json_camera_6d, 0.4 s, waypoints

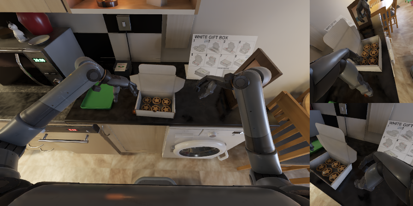R 223 -53 577, -51 60 61, -10 -75 66, 36, tips 17 21 124, 26 73 124, 6 73 125, -13 41 66. L -152 -36 602, 4 66 75, -88 37 -28, 92, tips 16 9 123, 28 -97 126, 6 -102 125, -13 -40 66. Base. Head 1 52. Camera 590, 0 -61 -79
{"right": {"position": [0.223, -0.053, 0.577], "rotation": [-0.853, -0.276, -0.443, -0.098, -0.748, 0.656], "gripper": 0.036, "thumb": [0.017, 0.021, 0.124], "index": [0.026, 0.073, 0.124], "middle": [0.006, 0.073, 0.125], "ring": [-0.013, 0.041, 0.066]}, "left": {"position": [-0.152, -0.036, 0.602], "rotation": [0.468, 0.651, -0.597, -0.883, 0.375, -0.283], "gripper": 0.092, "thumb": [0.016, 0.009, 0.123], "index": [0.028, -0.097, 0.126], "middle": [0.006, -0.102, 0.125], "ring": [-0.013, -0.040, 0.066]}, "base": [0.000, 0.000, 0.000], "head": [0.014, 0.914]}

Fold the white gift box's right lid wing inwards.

{"right": {"position": [0.219, -0.076, 0.591], "rotation": [-0.694, -0.481, -0.537, 0.072, -0.787, 0.612], "gripper": 0.036, "thumb": [0.016, 0.021, 0.123], "index": [0.026, 0.073, 0.124], "middle": [0.006, 0.073, 0.125], "ring": [-0.013, 0.041, 0.066]}, "left": {"position": [-0.144, -0.032, 0.608], "rotation": [0.371, 0.734, -0.569, -0.928, 0.313, -0.201], "gripper": 0.058, "thumb": [0.017, -0.011, 0.124], "index": [0.027, -0.083, 0.125], "middle": [0.006, -0.082, 0.125], "ring": [-0.013, -0.041, 0.066]}, "base": [0.000, 0.000, 0.001], "head": [0.020, 0.906]}
